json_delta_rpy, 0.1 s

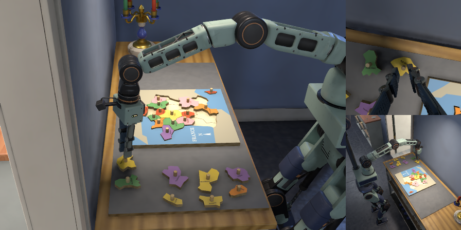R 737 62 875, 9 4 -100, 43 -90 0, 24. Base. Camera 681 1034 1650, -8 -83 -55, -100 8 3

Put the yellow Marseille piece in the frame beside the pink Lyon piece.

{"arm": {"position": {"x": 0.1, "y": 0.2, "z": -1.1}}}
